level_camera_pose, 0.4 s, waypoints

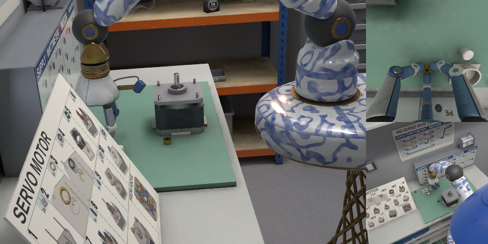R -206 554 1103, 0 100 0, -45 0 -89, 17, tips 0 -16 147, 15 8 147, -15 9 147. Base. Camera 583, -2 43 90, 100 5 0
R449639526500600500455500411017t500500500i500500500m500500500 B500500500

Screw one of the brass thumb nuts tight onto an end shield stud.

R448639526500600500455500411000t500506498i493496497m507495497
